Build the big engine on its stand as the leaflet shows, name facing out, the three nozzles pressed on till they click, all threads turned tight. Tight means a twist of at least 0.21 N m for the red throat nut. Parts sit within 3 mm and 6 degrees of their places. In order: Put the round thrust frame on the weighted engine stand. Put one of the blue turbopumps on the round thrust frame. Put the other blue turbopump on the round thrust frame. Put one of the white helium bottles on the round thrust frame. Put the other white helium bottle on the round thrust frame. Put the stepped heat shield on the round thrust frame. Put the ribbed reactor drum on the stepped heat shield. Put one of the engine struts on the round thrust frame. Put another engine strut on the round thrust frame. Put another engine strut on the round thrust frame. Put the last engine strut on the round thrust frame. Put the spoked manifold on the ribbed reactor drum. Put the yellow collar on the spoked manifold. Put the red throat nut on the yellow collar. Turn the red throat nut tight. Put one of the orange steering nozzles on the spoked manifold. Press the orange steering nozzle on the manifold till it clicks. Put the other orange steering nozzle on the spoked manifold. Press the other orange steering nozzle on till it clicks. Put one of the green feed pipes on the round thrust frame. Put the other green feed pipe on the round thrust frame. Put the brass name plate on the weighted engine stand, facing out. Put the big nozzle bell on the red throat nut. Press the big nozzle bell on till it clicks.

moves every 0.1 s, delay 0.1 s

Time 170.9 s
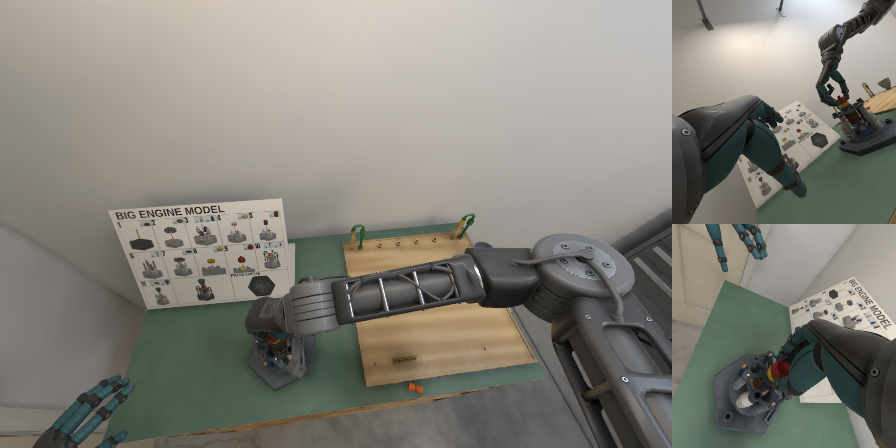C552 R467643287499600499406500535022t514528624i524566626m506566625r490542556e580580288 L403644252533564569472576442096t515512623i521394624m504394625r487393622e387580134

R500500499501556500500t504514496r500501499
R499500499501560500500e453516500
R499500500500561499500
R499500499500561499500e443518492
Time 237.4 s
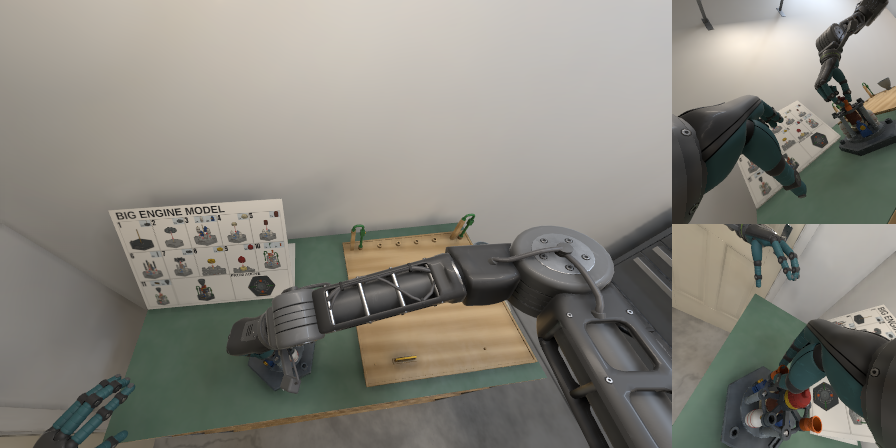C552 R461645278499600500400499506004t515533624i516560626m506544571r490540562e573577289 L403644252533565569472576442096t515512623i521394624m504394625r487393622e387580135

Rm500500497r500500497
hold
R500498500m500500497r500501497
hold
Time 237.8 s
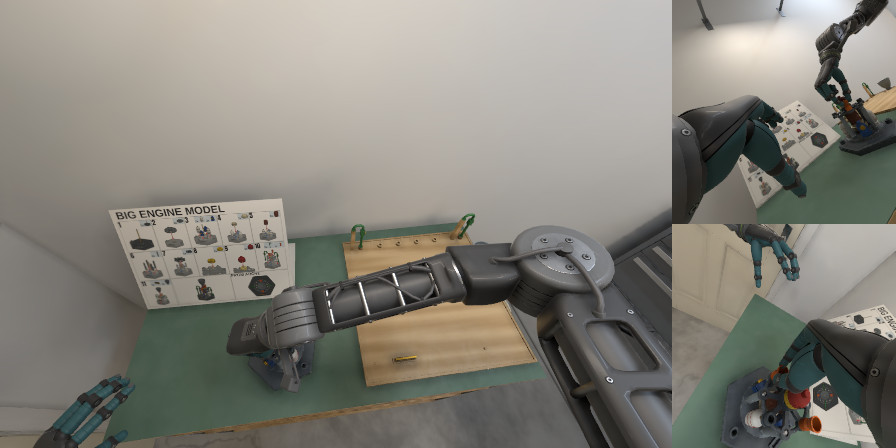C552 R461644278500600500400499506004t516532624i516560626m507544568r490540559e573577289 L403644252533565569472576442096t515512623i521394624m504394625r487393622e387580135

Rm500500497r500501498
Rt500509498i501491497
R500499500t500503499i500497499m500500501r500500501
R501500499t500499500i500501500
Rt500497500i500503500
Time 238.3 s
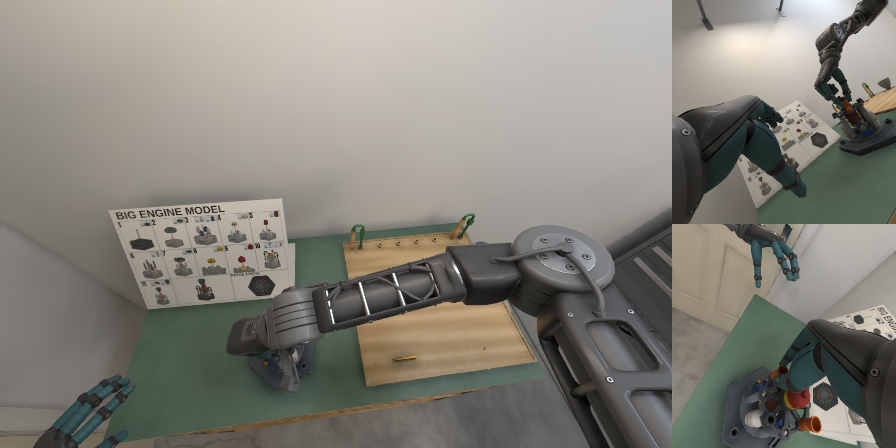C552 R461644278499600501400499506006t516532625i515561626m507544565r490541557e573577289 L403644252533565569472576442096t515512623i521394624m504394625r487393622e387580135

Rt500495500i500504500
R500500500t500487500i500515499m500499503r500499504
Rt500489500i500513500m500499505r500499506
R500496500t500493500i500508500m500500505r500499506
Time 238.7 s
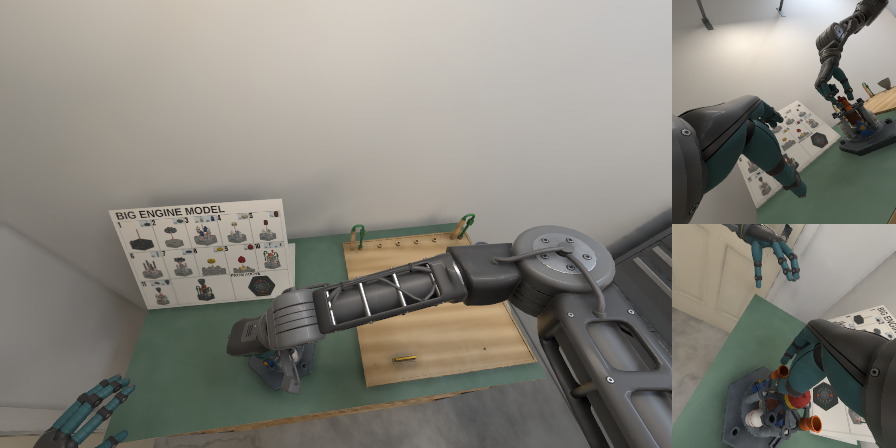C552 R461644278499600501400499506019t515523625i515571625m507543568r490540560e573577289 L403644252533564569472576442096t515512623i521394624m504394625r487393622e387580135

R502491501m500500504r500500504
R508481505500502500500m499500503
R516475511500504500500
R528476519500508500500r500500501e531483495
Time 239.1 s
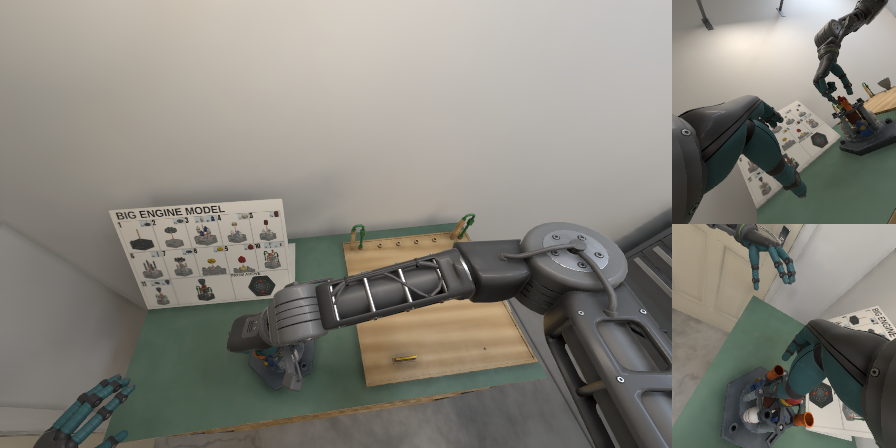C552 R463639279499600501400499507026t515518625i515576626m506543573r490540565e575575289 L403644252533564569472576442096t515512623i521394624m504394625r487393622e387580135

R538484525500510500500
R545492529500512500500
R547497531500513500500
R548501532500513500500
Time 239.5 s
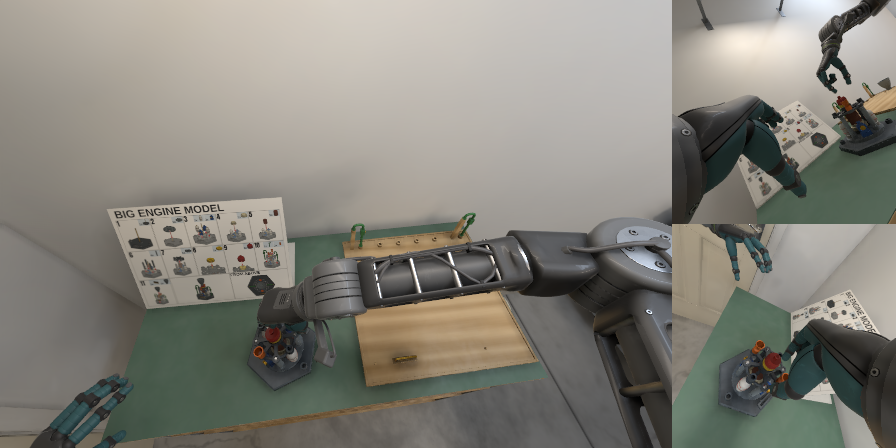C552 R478632289499600501402499521026t515518625i515576626m506543574r490540566e589569286 L403643252533565569472576442096t515512623i521394624m504394625r487393622e387579134

R548503532500513500500e541498482
R548503532500513500500
R547503532500513500500
R548503532499513499500
